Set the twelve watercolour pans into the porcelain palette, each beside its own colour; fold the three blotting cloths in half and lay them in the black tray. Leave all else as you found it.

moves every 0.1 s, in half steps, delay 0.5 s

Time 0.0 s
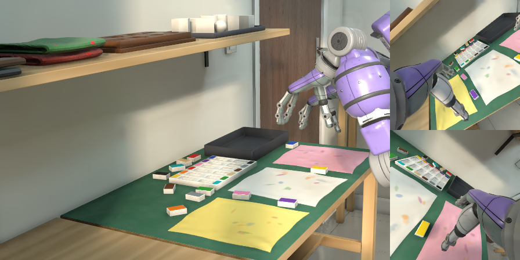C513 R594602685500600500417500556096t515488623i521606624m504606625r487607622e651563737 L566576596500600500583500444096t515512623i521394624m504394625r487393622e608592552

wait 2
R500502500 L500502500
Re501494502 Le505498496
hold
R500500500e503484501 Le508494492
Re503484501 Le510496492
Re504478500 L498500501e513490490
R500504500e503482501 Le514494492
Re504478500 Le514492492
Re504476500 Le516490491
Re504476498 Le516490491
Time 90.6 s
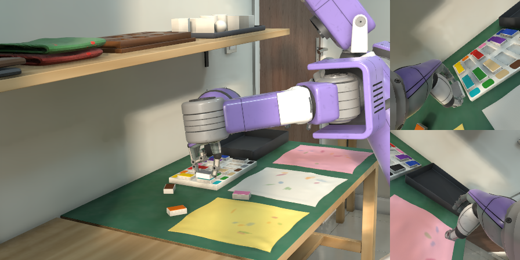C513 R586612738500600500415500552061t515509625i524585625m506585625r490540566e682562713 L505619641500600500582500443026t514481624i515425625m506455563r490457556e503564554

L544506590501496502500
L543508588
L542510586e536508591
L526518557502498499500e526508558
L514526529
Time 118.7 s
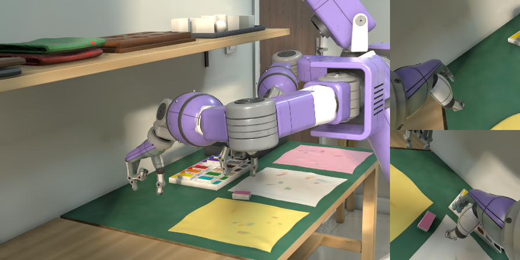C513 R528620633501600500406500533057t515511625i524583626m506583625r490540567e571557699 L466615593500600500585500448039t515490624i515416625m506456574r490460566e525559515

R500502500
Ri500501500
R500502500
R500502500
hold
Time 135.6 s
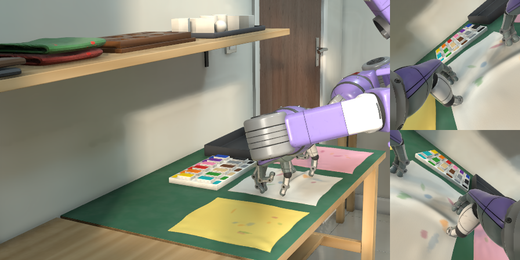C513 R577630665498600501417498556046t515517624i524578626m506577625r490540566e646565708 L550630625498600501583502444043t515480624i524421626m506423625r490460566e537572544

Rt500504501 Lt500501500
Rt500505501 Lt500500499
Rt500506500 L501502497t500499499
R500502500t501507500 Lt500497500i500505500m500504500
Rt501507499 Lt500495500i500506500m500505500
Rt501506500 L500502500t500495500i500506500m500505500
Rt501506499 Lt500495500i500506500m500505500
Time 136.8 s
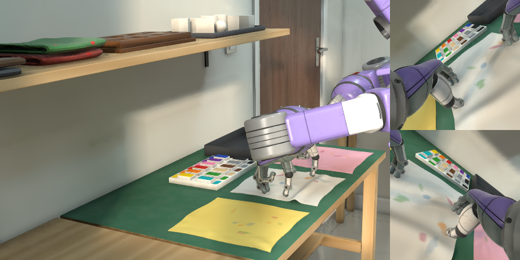C513 R577630665498600501417498556047t515515625i524577626m506577625r490540566e646565708 L551630625499600501583502444043t515486624i524428626m506428625r490460566e537572543

Rt500502500 Lt500494500i500508499m500505500
Lt500493500i500508499m500505500
Lt500492500m500505500
Lt500491499i500505500m500505500
Rt500501499 Lt500496499i500505500m500505500
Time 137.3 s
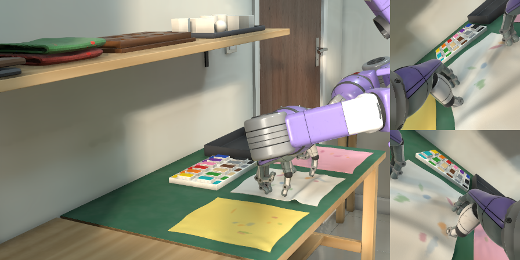C513 R577630665499600501417498556044t515518625i524577626m506577625r490540566e646565708 L550630625498600501583502444031t515482625i524436626m506436625r490460566e537572543

Li500505500m500505500
Li500506499m500505500
Lm500505500
Lm500506500
Lt500496500i499500500m500504500
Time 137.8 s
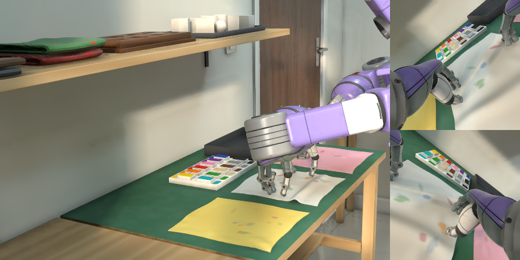C513 R577630665498600501417498556044t515518625i524577626m506577625r490540566e646565708 L551630625499600501583501444017t515477625i524446626m506443625r490460566e537572543

Rt500500501 Lt501487498i498504499m499505497r500500499
Lt502476494i496509496m499510494r500500497
Lt503470489i495514493m498513491
Rt500499500 Li497510495m499510494r500500497
Lt503478491r500500497
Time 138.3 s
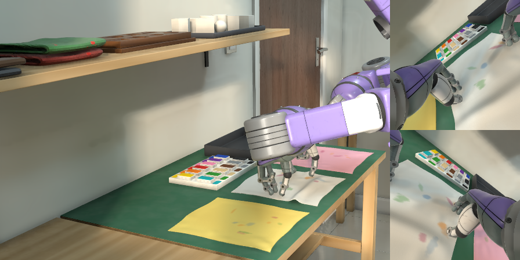C513 R577630665498600501417498556044t515518624i524577626m506577625r490540566e646565708 L550630625498600501583502444010t515476624i524453625m506450626r490460566e537572543

Lr500500497
Li498507496m499504497r500500497
Lt503479491r500499497
Rt500499500 Lt503480492r500499497
Lt501489496i501504498m499501499r500499497
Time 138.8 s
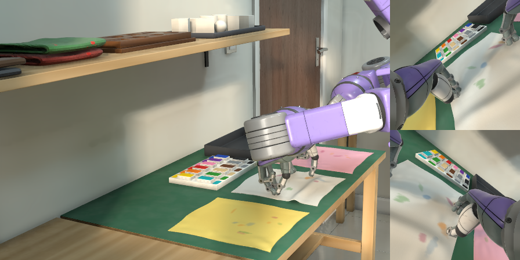C513 R577630665498600501417498556044t515518625i524577626m506577625r490540566e646565708 L550631625498600501583502444000t515463622i522456623m506458621r490460563e537572543

Lt500498500i502500500m499497502r500499497
R500500500 Lt500504501i502497501m499495503
Rt500498500 Li501497501r500499500
R500502500 Li501500500m500499501r500500502
Lt500494498i499507498m499506498r500500504
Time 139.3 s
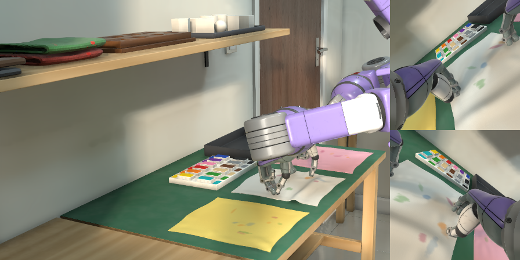C513 R577630665498600501417498556045t515517624i524577626m506577625r490540566e646565708 L550631625498600501583502444000t515462622i521454624m507456622r490459558e537572543

Lt502483494i497512495m499511495r500500503
Lt500501501i500501500m501500501r500502509
Lt500501502i500498501r500502507
Lt500499502
Lt500497501m500499501
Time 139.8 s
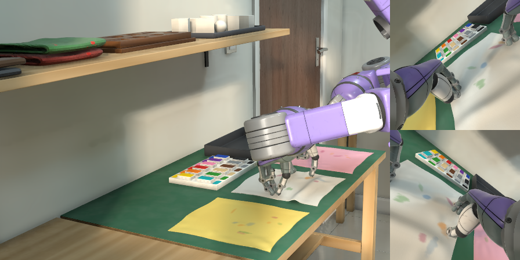C513 R577630665498600501417498556045t515517624i524577626m506577625r490540566e646565708 L550631625498600501583502444000t515465623i524451625m506452625r490458557e537572543

Lt500496500
R500504500 Lt500494500
Rt500498501
Lt500493500
Lt500492499
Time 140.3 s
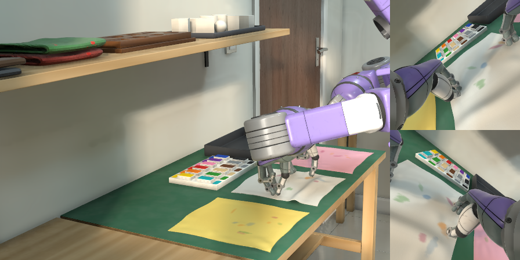C513 R577630665498600501417498556045t515517624i524577626m506577625r490540566e646565708 L550630625498600501583502444000t515463624i524453625m506454625r490460566e537572543

Lt500491499
Lt501485495i497506498m499506497r500500499
Lt502475489i496511495m498511493r500500497
Lt503466484i494514493m498515490
Lm498514491r500500497
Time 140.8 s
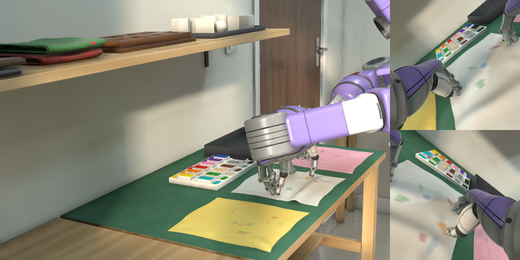C513 R577630665498600501417498556045t515517625i524577626m506577625r490540566e646565708 L551630625498600501583502444000t515461626i524452625m506453626r490460566e537572543

Li493512494r500500497
hold
Lt503472486r500500497
Rt501497500 Lr500499497
hold
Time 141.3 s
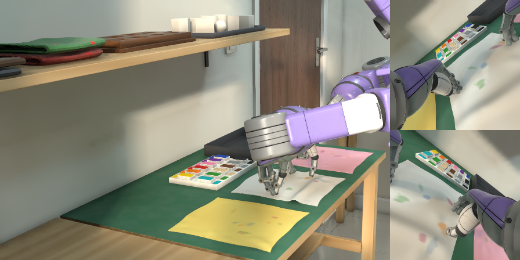C513 R577630665499600501417498556045t515517625i524577626m506577625r490540566e646565708 L550630625498600501583502444000t516456625i526454624m506454625r490460563e537572543

Lr500499498
Lr500499498
Rt500495500i500502500m500502500
R500498500t500494500 Lr500499499
R499492498t501492499i500504500m500504500 Lr500499499
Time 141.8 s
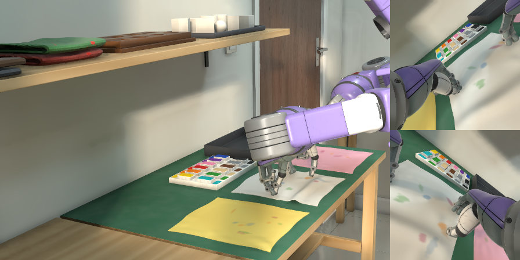C513 R577630665499600501417498556045t515517625i524577626m506577625r490540566e646565708 L550630625498600501583502444000t516454624i525453625m506455625r490459559e537572544

R499492498t501487499i500509500m500509500
Rt500493500
R500502500t499497500 Lr500499500
R500504500
R500506500
R500506500
hold
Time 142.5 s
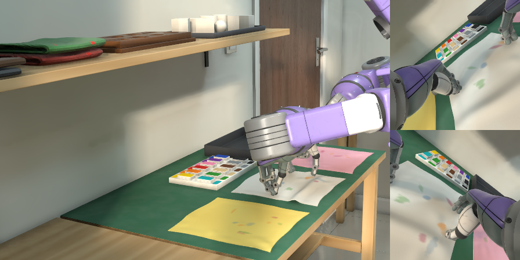C513 R577629665499600501417498556058t516509624i524582626m506581625r490540566e646565708 L550630625498600501583502444000t516454624i525453625m506455625r490457556e537572544

hold
hold
Rt500507500i500496500m500496500
Rm500495500
Ri500496500
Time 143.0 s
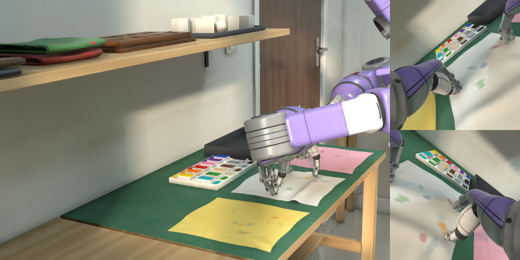C513 R577630665498600501417498556066t515506624i524587626m506587625r490540566e646566708 L550630625498600501583502444000t516455624i525453625m506455625r490457556e537572543

R498502501t500506500i500495500m500495500
Ri500495500m500495500
Rt500505500i500495500m500495500
Ri500495500m500495500
Ri500495500m500495500
Rt501505500i500495500m500495500
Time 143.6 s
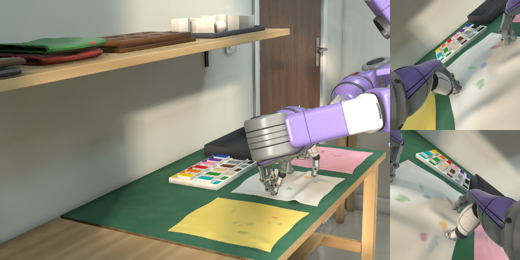C513 R577630665498600501417498556057t515511624i524583626m506582625r490540566e646566708 L550630625498600501583502444000t516454624i525453625m506455625r490457556e537572543

Rt501505500i500494500m500495500
Rt501506500i500494500m500495500
Ri500494500m500495500
Ri500494500m500495500
Rt500506500i500494500m500495500
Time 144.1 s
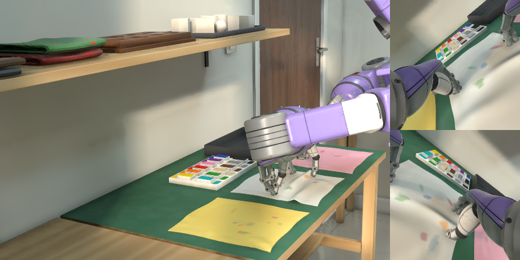C513 R577630665499600501417498556048t514512624i524575626m506575625r490540566e646566708 L550630625498600501583502444000t516454624i525453625m506455625r490457556e537572543

Rt500506500i500494500m500495500
Rt500506500i500494500m500495500
Rt500507500i500494500m500494500
Rt500507500i500494500m500494500
Rt500508500i500494500m500494500
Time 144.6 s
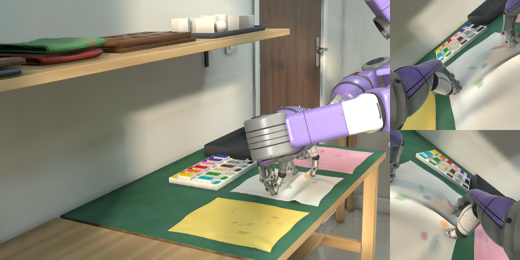C513 R577630665499600501417498556038t515514624i524566626m506568625r490540566e646566708 L550630625498600501583502444000t515454624i525453625m506455625r490457556e537572543

Rt500508500i500494500m500494500
Rt500509499i500493499m500494499
Rt500510499i500493499m500493499
Rt500509500i500494499m500493499
Rm500494500
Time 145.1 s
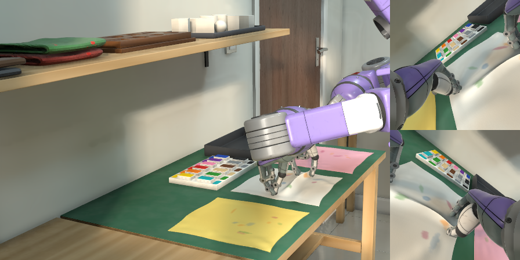C513 R577630665498600501417498556027t515517625i524557626m506561626r490540566e646566708 L550630625498600501583502444000t515454624i525453625m506454625r490457556e537572543

Rt501503499m500494499
Rm500494500
Rt502520495i497493497m500494496r500500499
Rt504537488i494486494m499488492r500500497
Rt506547477i492481489m498482486
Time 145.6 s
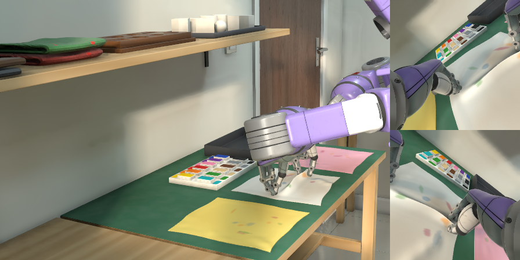C513 R577630665498600501417498556012t514524625i524549625m506553626r490540566e646566708 L550630625498600501583502444000t515454624i525453625m506454625r490457556e537572544

Rr500500497
Rt506544477r500500497
Rm499482488
Rt507543477r500500497
Rt507544477m498481488r500500497
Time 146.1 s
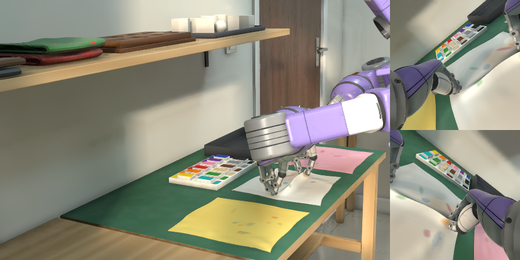C513 R577630665498600501417498556002t515530624i524545624m505549625r490540564e646566708 L550630625498600501583502444000t515454624i525453625m506454625r490457556e537572544

hold
R500506504r500501497 L498498501
R499504503m497481487 L500492500500502500500
R501502502 L502486499501504502500t503475489i495511495m499510494
R501502502r500501499 L510486498t501496497i499497500m501493499r500502503
